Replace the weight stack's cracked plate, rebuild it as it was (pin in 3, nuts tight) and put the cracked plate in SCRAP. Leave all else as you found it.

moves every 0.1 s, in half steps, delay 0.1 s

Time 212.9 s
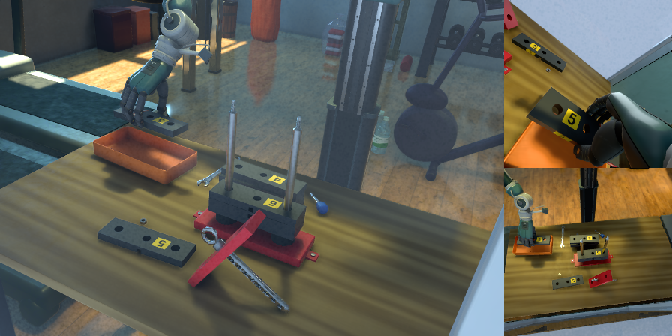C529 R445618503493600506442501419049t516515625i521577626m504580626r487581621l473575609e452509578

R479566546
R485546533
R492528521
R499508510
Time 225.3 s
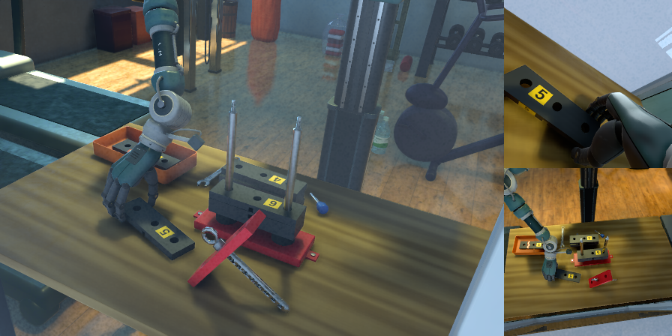C529 R448645450496600503435500424064t517508625i520587626m504586626r488585622l473593608e455535523

R501496502l500499500
R501484502t499501500l500498501
R503470501l500498501
R506464499501502502500l499499500
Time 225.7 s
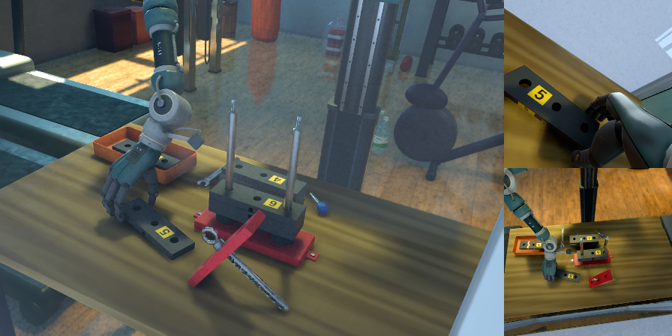C529 R448644450496600503435500424067t515506624i520588626m504588626r488588622l473592608e454534524

R508468495504506502500l500498501
R518476479506510506500
R532488464507514507500e518502446
R547498454507514507500
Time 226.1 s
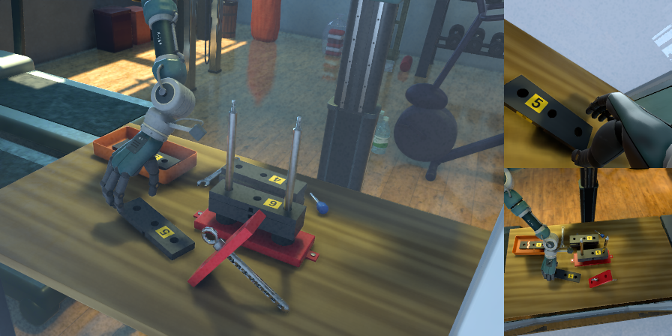C529 R449638449494600506432500427067t515506624i520588626m504588626r488588622l472591609e453531523

R553506453506512506500
R545512467505508504500
R529514482504504502500
R513508494
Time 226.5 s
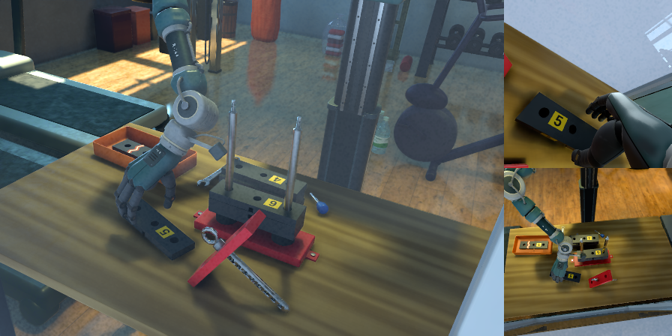C529 R459639439491599511426500433067t515506624i520588626m504588626r488588622l473590609e460535510

hold
R503498501
hold
hold
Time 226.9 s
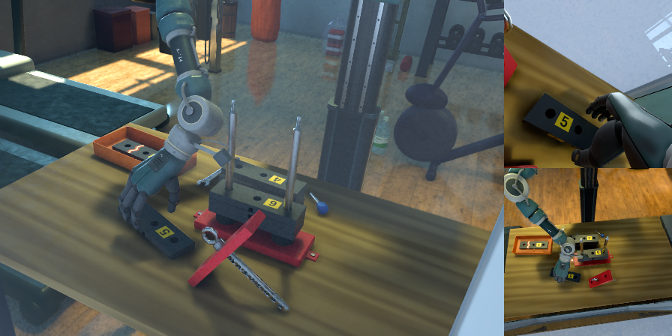C529 R460640439491599512425501434067t515506624i520588626m504588626r488588622l473590609e461536509

hold
hold
R502498499
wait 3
R501510502
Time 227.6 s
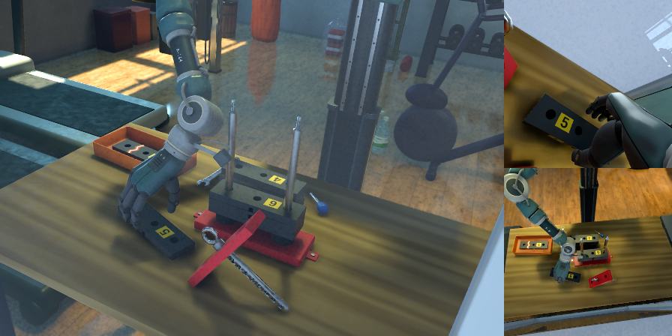C529 R460640438491599512425501434067t515506624i520588626m504588626r488588622l473590609e461536509

R501524502
R504530502
R503526501e514514489
R503516501
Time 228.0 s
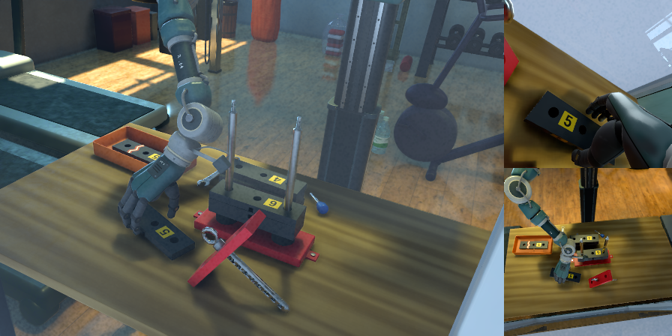C529 R460644438491599512425501433067t515506624i520588626m504588626r488588622l473590609e463539508

hold
hold
R502498503
Rt500502500i501498500m500497500r500497500l500498500
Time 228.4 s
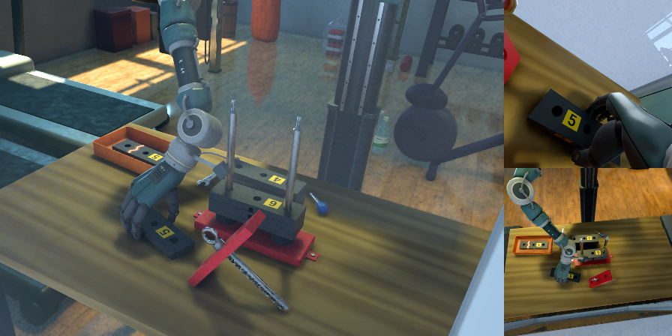C529 R460647438491599511425501433067t515506624i520588626m504588626r488588622l473590609e464540507

Rt500505500i501496500m500495500r500495500l500496500
Ri500496500m500495500l500495500
Rt500504500i500496500m500495500r500495500l500495500
Rt500504500i500496500m500495500r500495500l500495500
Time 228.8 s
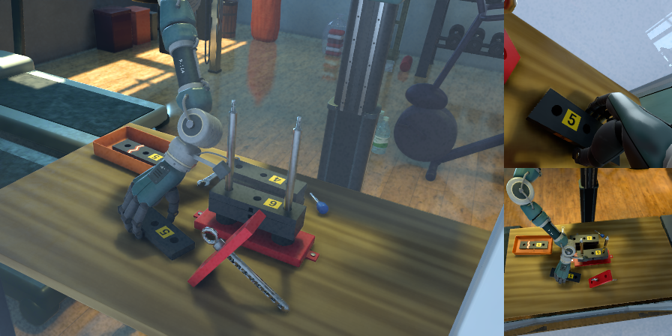C529 R460647438491599511425501433059t515510624i521585626m504583626r488584622l473586609e464540507

Rt500504500i500495500m500499500r500500499l500495500
Rt500499500i500495500r500501500l500495500
Ri500495500l500495500
Rt500501500i500499500l500498500
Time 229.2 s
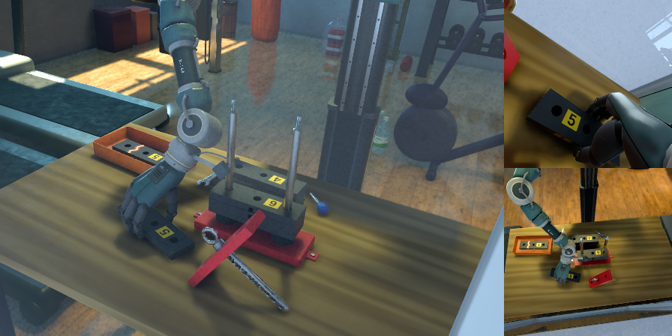C529 R460647438491599511425501433054t515512625i521579626m504582626r487583621l473579609e464540507

Rt500513499i500494499m501496499r500498500
Rt501525496i499488498m501493498r500497500
Rt502532493i499483497m500490498r500496499
Rr500495499
Rt502531492i500482496m500488498l500498500
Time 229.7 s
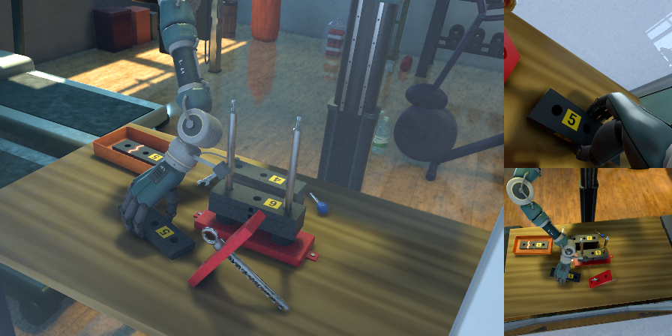C529 R460647439491599512425501433049t515515624i521578625m504581625r487583622l473577609e464540507

hold
hold
Rl500499500
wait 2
R503494501
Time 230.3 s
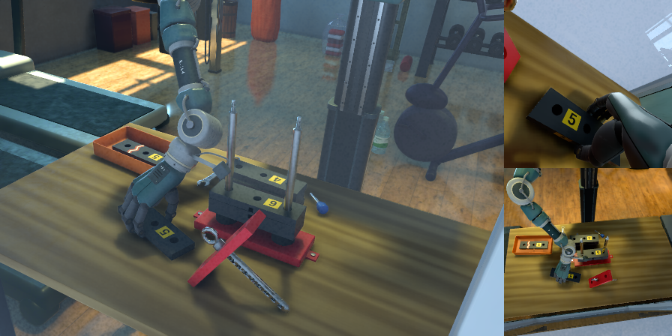C529 R460647439490599511425501433048t515515624i521577625m504581625r487582621l473575609e464540507

hold
hold
R503484501
R502470499
